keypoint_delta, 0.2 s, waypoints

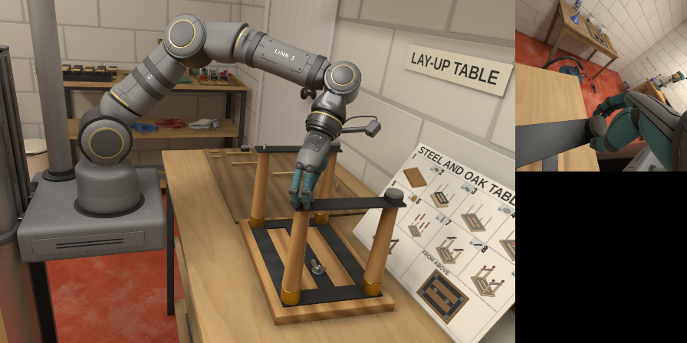R 114 313 617, 0 100 0, -56 0 -83, 30, tips 4 18 104, 23 58 105, 7 63 106. Base. Camera 571, 4 40 92, 100 -9 0

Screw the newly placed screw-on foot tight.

R499500500505499507496500495t502494500i499506500m500505500 B500500500
